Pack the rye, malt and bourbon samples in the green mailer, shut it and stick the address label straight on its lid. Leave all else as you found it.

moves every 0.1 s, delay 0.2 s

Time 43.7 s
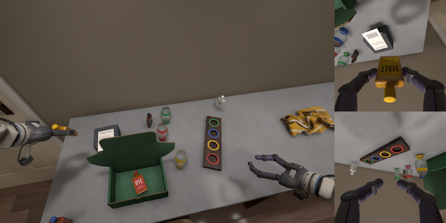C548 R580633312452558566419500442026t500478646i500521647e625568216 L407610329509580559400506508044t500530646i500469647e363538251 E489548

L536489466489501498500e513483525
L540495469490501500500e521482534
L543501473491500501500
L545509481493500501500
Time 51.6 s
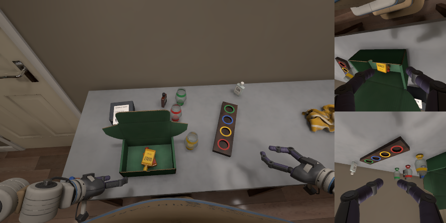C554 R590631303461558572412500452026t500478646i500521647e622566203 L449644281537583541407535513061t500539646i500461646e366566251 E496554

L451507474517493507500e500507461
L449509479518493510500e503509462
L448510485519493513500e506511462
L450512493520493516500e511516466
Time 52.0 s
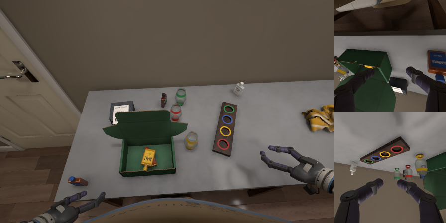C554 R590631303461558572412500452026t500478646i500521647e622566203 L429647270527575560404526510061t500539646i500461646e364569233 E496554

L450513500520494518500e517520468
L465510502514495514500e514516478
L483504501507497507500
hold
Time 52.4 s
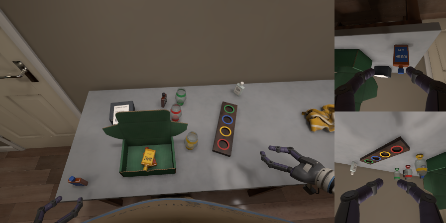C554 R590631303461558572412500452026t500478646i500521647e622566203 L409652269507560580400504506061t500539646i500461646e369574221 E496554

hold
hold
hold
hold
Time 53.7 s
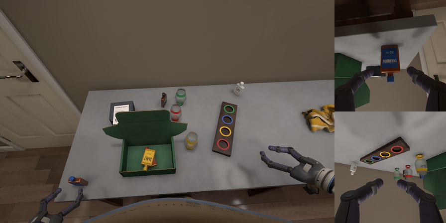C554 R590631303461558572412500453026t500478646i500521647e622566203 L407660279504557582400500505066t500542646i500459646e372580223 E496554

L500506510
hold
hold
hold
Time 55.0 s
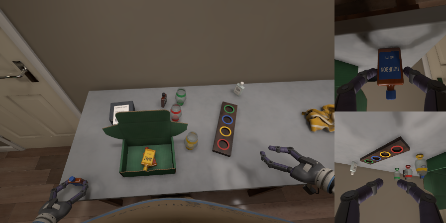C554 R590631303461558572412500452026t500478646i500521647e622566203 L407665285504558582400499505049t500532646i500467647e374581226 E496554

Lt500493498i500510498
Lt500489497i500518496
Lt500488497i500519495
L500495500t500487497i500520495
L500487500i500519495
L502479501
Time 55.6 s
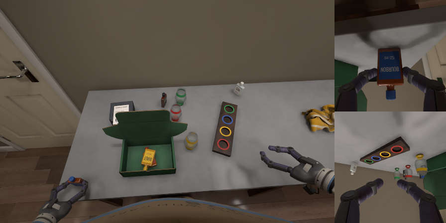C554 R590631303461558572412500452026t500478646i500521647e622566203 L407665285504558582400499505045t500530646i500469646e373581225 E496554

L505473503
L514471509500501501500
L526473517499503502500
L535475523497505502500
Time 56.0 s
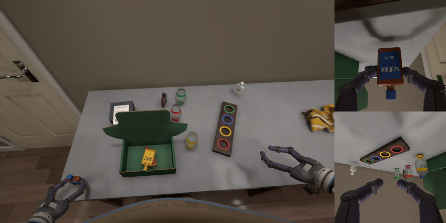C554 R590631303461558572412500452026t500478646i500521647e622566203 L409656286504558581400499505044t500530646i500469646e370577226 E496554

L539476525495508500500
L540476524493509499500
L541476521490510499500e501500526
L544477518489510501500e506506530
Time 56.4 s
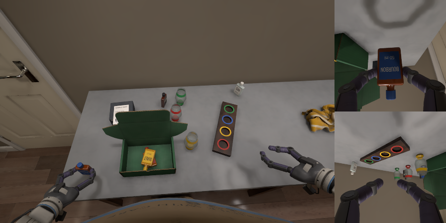C554 R590631303461558572412500453026t500478646i500521647e622566203 L424646295509563577401498514044t500530646i500469646e370578232 E496554

L546480516489508502500e516515532
L549483515489506503500e528523535
L550488514490505504500e537526538
L551493513490504505500e548533525
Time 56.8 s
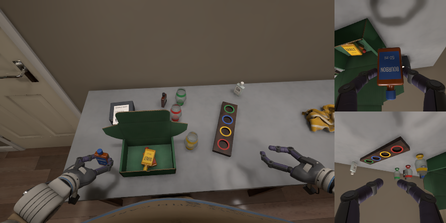C554 R590631303461558572412500453026t500478646i500521647e622566202 L440638302516573567403499525044t500530646i500469646e374581241 E496554

L550498512489502504500e560537510
L549503511487501503500e570537502
L549508509486501502500e576530500
L539508506488501501500
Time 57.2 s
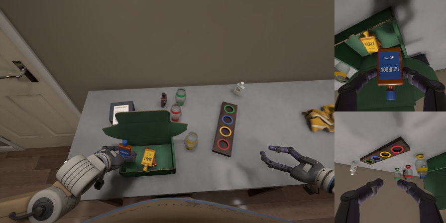C554 R590631303461558572412500453026t500478646i500521647e622566202 L464636308514584552405497530044t500530646i500469646e401598251 E496554

L518503502
L503500500
hold
hold
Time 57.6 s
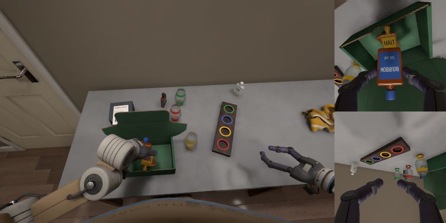C554 R589631303461558572412500453026t500478646i500521647e621566202 L476639310513591540405500532044t500530646i500469646e416603251 E496554

hold
L500517499
L500534498
L499535497
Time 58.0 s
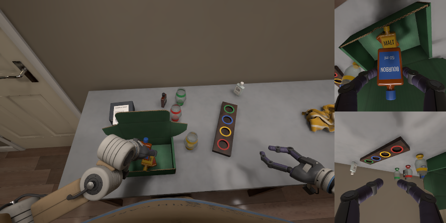C554 R590631303461558572412500453026t500478646i500521647e622566202 L477640310513590540405500532044t500530646i500469646e418604249 E496554

L499528498
L500518503500501500500
L501512508499501500500
L502509510499500500500
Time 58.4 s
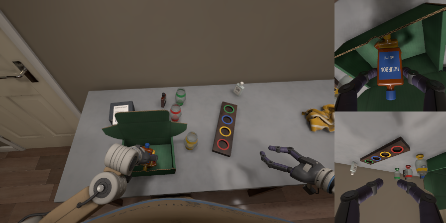C554 R590631303461558572412500452026t500478646i500521647e622566202 L477653310513591540405500532044t500530646i500469646e422606240 E496554

L502511509498500501500
L502512509
L502512508499500501500
L501512506499500501500
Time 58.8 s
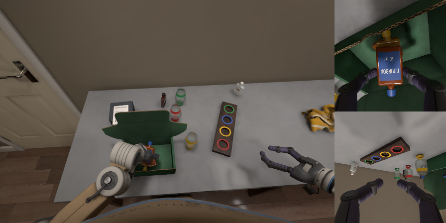C554 R590631303461558572412500453026t500478646i500521647e622566202 L478658314513592537405500533044t500530646i500469646e431606240 E496554

L500512505498500500500
L500507502499500500500
L500502500
L499500499
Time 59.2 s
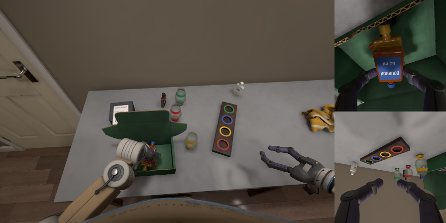C554 R590631303461558572412500453026t500478646i500521647e622566202 L479664317512593535405500533044t500530646i500469646e434606241 E496554

hold
Lt500490498i500514497
Lt500497499i500505499
Lt500501500i500499500
Lt500503500i500497500
Lt500505500i500495500
Lt500518500i500483500
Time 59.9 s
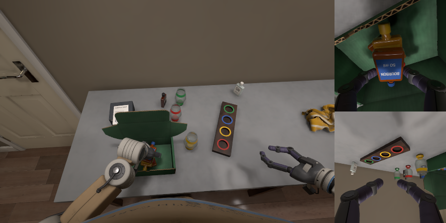C554 R590631303461558572412500452026t500478646i500521647e622566202 L479664317512593535405500532047t500532646i500468646e434606241 E496554

Lt500521500i500480500
Lt500515500i500484500
hold
hold
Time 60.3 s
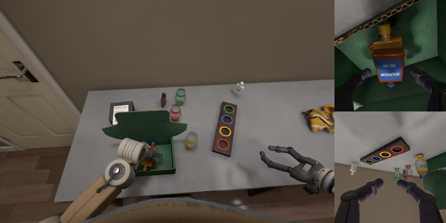C554 R590631303461558572412500452026t500478646i500521647e622566202 L479664317512593535405500532086t500552646i500450647e434606241 E496554

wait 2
R496498500501499499500
R479494503505494494500 L499499495501498500500
R461489508509489490500 L499499490501496500500
R451487510512486489500 L498499487501496499500e496501493
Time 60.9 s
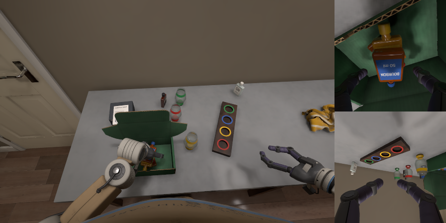C554 R588631303461558572413502451026t500478646i500521647e621567203 L479664317512593535405500532090t500553646i500447646e434606241 E496554

R449487512513484489500 L498499487501496499500e496501493
R451488513513482491500 L499499488501496500500e495501496
R452488514513481492500 L499499488501495500500
R454489515512480493500 L499499488501496500500
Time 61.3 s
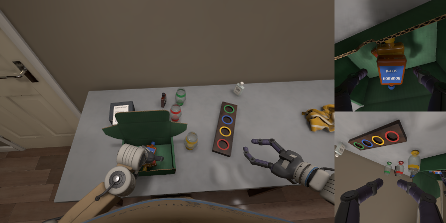C554 R569626309455552572427524437026t500478646i500521647e618576208 L479664312510592538404500526090t500553646i500447646e432606238 E496554

R453488517511479494500 L499499488501496500500
R454487519510478495500 L499500492
R454486521509477496500
R455484522507477498500 L499499499
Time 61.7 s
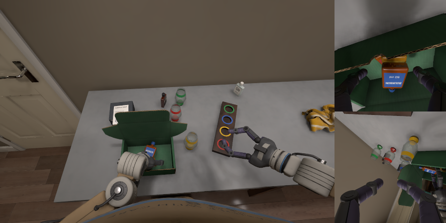C554 R549621316439545565450542424026t500478646i500521647e618584224 L479664308508592539402500521090t500553646i500447646e429606238 E496554

R458482521505477499500
R459477520503476502500
R459474519500476504500
R459476518497476506500
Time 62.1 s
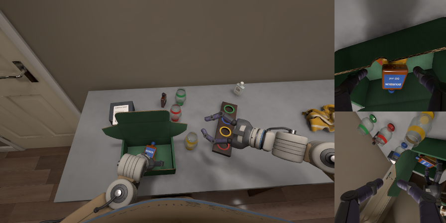C554 R530615325422541547478552418026t500478646i500521647e615588250 L479664307508592539402500520090t500553646i500447646e429606238 E496554

R459479516496477507500
R474487508496486505500
R490494501498495502500
hold
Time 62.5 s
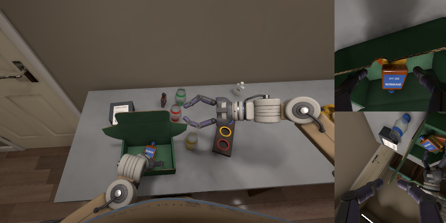C554 R513606331408534518501549413026t500478646i500521647e605586273 L479664307508592539402500521090t500553646i500447646e429606237 E496554

hold
hold
hold
R498499500
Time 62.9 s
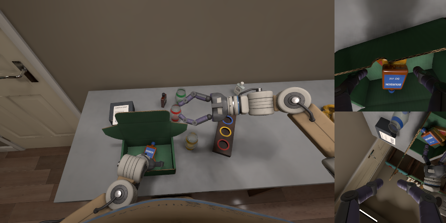C554 R513605331407534516502548412026t500478646i500521647e605586274 L479664307508592539402499521090t500553646i500447646e429606237 E496554

hold
R498498499 L499498499
hold
hold
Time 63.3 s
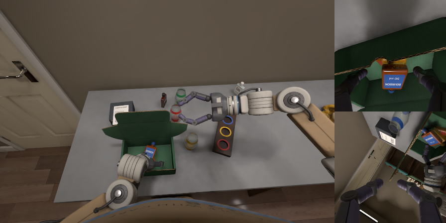C554 R512605332407534516502548412026t500478646i500521647e605586274 L479664307508592539402500521090t500553646i500447646e429606237 E496554

R499499499
R494501499 L499505502
R483505499 L500515507501500499500
R477507498501500500500 L501521510
R478507498 L501520508
R481506498 L501516505
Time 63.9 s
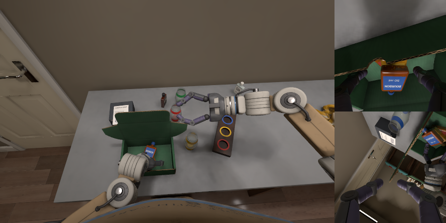C554 R508607332407534516503548412026t500478646i500521647e601588275 L479668309508591540402500520090t500553646i500447646e432606236 E496554

R482505498 L500511503
R486503498500500499500 L499506501
hold
Li500500501
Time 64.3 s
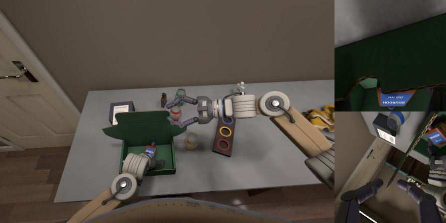C554 R501610332407534516503548412026t500478646i500521647e596590276 L480674312509591540402500521090t500554646i500447646e435606237 E496554

hold
hold
R499499499t500504500i500495500
hold
Rt500504500i500495500
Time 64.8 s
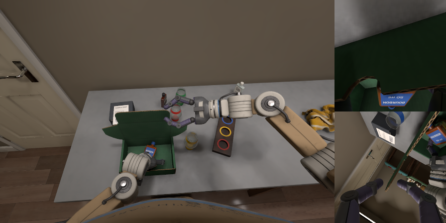C554 R500610332407534516503548412026t500478646i500521647e596590277 L480674313509591540402500521090t500554646i500447646e435606237 E496554

Rt500504500i500495500 Li500500501
Rt500504500i500495500
Rt500504500i500495500 Lt500499500
Rt500504500i500495500
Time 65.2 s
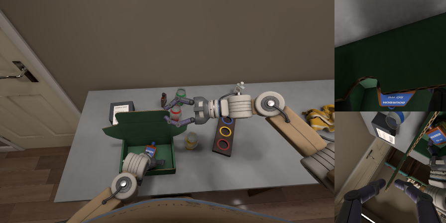C554 R500610332407534516503548412013t500485646i500514647e596590277 L480674313509591540402501521090t500554646i500447646e435606237 E496554

Rt500504500i500495500
Rt500504500i500495500
Rt500504500i500494499
Rt500502499i500496498
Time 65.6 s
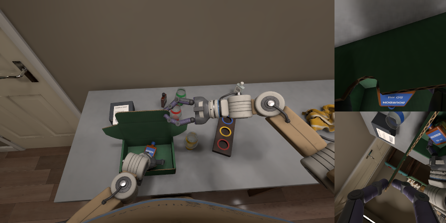C554 R500610332407534516503548412004t500489646i500509647e596590277 L480674313509591540402501521090t500554646i500447646e435606237 E496554

Rt500506497i500489495
Rt500511495i500482491 Lt500499501
Rt500512494i500481490
R500499496507498500500t500513494i500481490e500503495 Li500501502
R500500491520494499500e504505490
R501502487529492498500 L499505499
R501504485531492498500 Li500501501
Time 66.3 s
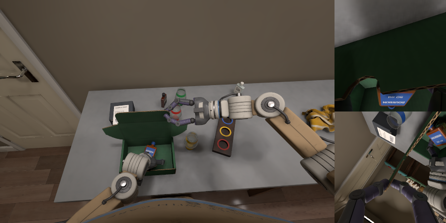C554 R500611330407533516506558419000t500491645i500507646e597591275 L480674313509591540402501521090t500554646i500447647e435606237 E496554

R501507485529494498500 Lt500497500i500503500
R501510485525496499500 Lt500492500i500509500
R500514486524496499500 Lt500488500i500515500
R500518488522497499500i500483492 Lt500490500i500513500
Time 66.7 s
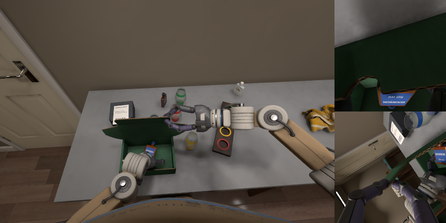C554 R500612325406528520514585450001t500489646i500506646e600592268 L480674313509591540402501521090t500554646i500447647e435606238 E496554

R500521490521498499500 Lt500494500i500509500
R500522492520499499500i500486493 Lt500498501i500505501
R500521495520499499500 Lt500499501i500503501
R500521498520500499500 Lt500500501i500501501
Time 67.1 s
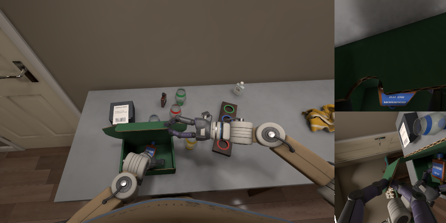C554 R500619320405521524516596479000t500489646i500504646e601595262 L480674313509591541402501521084t500551646i500450646e435606238 E496554

R500521501520500499500 Lt500501500
R499520503520500498500 Li500500501
R499520505520500498500e497499506 Li500499501
R499519507520501498500e501493518 Lt500502500i500499500
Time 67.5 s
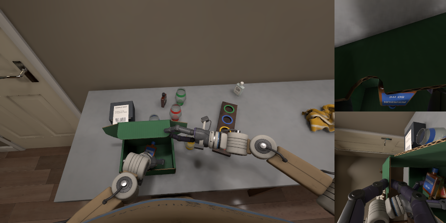C554 R500627320405514528517598508000t500490646i500504646e600596259 L480674313509591541402501521084t500550646i500450646e435606238 E496554

R499518510520501497500e501489526
R499516512519501497500e496490527
R499512511515501498500e493493521
R499507505507501498500e496497511 Li500498501
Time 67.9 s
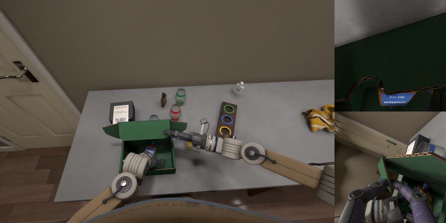C554 R500632324406509532519592533000t500490645i500505646e600594265 L480674313509591541402500521084t500551646i500450646e435606238 E496554

hold
hold
R500499497493500500500
R500494492483500502500e511493501
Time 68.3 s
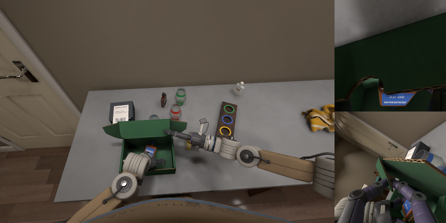C554 R500634326406506533521588542000t500490645i500505646e598592271 L480674313509591541402501521084t500551646i500450646e435606238 E496554

R500489489475500503500e515491501
R501486489472501503500e516491499
R500484491471501504500
R500483493471501504500
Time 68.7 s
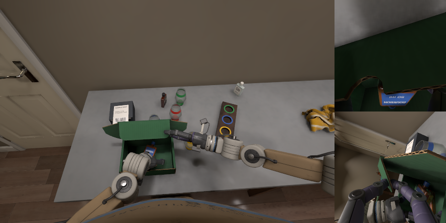C554 R500630322406512531517597515000t500490645i500505646e604589271 L480674313509591540402501521084t500550646i500450646e435606238 E496554

R500481495472501503500
R500480498473502503500
R500484499479501502500
R500492499489500501500
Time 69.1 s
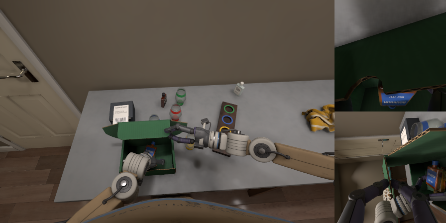C554 R500623320405518527511596474000t500491645i500505646e608586271 L480674313509591540402501521084t500550646i500450646e435606238 E496554

R500497499
hold
hold
hold
Rt500507497i500492496
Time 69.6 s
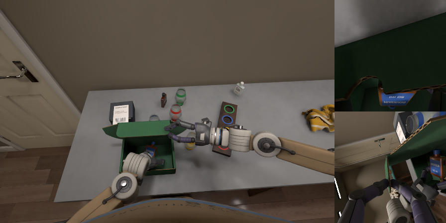C554 R500621320405520525510593465000t500491646i500506646e609585272 L480674313509591540402501521084t500550646i500450646e435606237 E496554

Rt500501500i500499500
Rt500498500i500502500
Rt500496500i500504500
Rt500490499i500513499
Rt500487500i500514500
Rt500492500i500511500
Rt500498500
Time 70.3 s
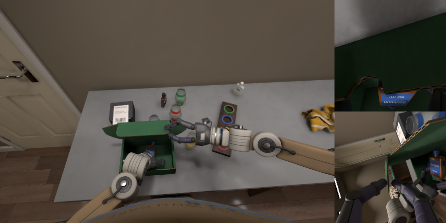C554 R501621320405520525510593465018t500481646i500515646e609585272 L480674313509591540402501521084t500550646i500450646e435606237 E496554

R501498498t500502500 L496497496
R507498497 L495483491
R512498495 L496467486t500502500i500498500
R516497493 L496459482
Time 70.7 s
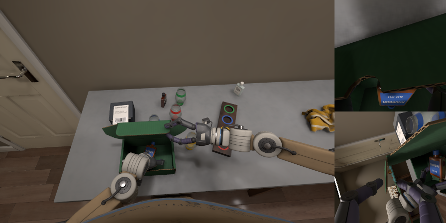C554 R502621319405520525510593465025t500479646i500521646e610584270 L479671311509591540402500521087t500552646i500448647e433606236 E496554

R518497492 L496455480
R522497492 L498451479500500500500
R517498494 L496463482
R509499497 L494482489
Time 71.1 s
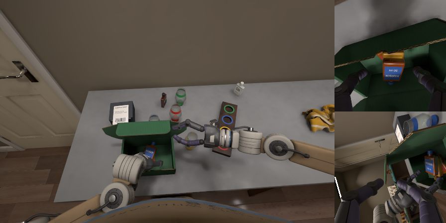C554 R510620317405520525510593465025t500479646i500521646e616581267 L478653304509591541402501521089t500553646i500447647e420604248 E496554

hold
hold
hold
hold
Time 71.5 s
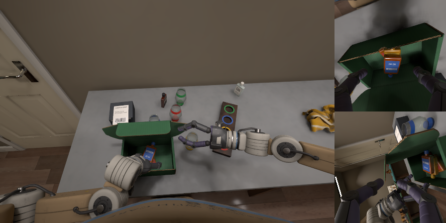C554 R512620316405520525510593465025t500479646i500521646e618579266 L477649301509591540402500520090t500553646i500447647e415601256 E496554

hold
L500498498
hold
hold
hold
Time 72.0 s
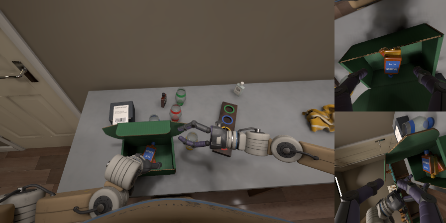C554 R512620316405520525510593465025t500479646i500521646e618579266 L477649301509591540402500520090t500553646i500447647e415600257 E496554

R516508506494499504500 L485498502505504499500t500487500i500512500
R532516514487497509500 L471498507510509497500
R540519518483495512500 L461497509514510497500i500512500e478510413
R542519519482495514500 L455497508517508499500t500496500i500512500e472497423
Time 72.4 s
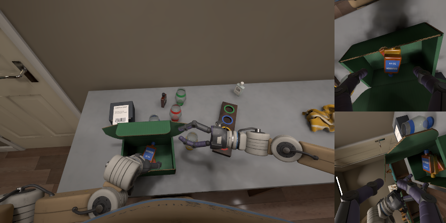C554 R517623318404518523507591460025t500479646i500521646e618579266 L474648302512589544403501525078t500547646i500452647e411603245 E496554

R538519519479498515500 L454495508519508499500t500498500i500512500e461485446
R530517517476501514500 L455493507518508498500t500497500i500512500e452476466
R519513513475505510500 L457490507516510497500t500489500i500512500e445469486
R510508509474508505500 L458487508514513497500t500488500i500511500e443463498
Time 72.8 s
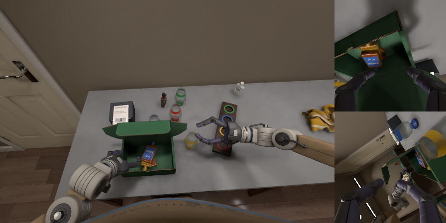C554 R534631326401502515492576436025t500479646i500521646e610583273 L457647307520577561407496536057t500540646i500466647e396598222 E496554

R503504506474510500500 L460484509512515497500t500488500i500506500
R500499505475511496500 L462481511510517496500t500495500i500502500
R498495504476511493500 L465480515507519496500t500496499i500508498
R496492504477511490500 L469480519504520496500t500495500i500502500
